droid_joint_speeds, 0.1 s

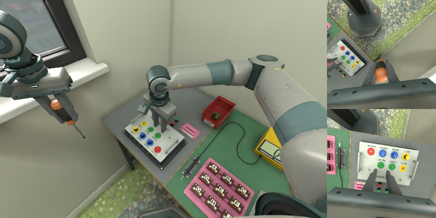R joints 79 28 -89 119 -100 91 -35, 492 -75 88, 0 0 -100, 82 57 0, 34. L joints 113 49 -103 126 -75 85 -103, 477 227 255, 1 0 -100, -3 100 0, 29. Torso joints 706. Base. Head -12 49. Camera 132 -15 628, 64 -14 -75, -21 -98 0

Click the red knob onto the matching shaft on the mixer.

[-0.03, 0.29, 0.00, -0.27, -0.02, -0.10, -0.56, 0.74, 0.00, 0.00, 0.00, 0.00, 0.00, 0.00, 0.00, 1.00, 0.000, 0.000, 0.000, 0.00, 0.00, 0.00]
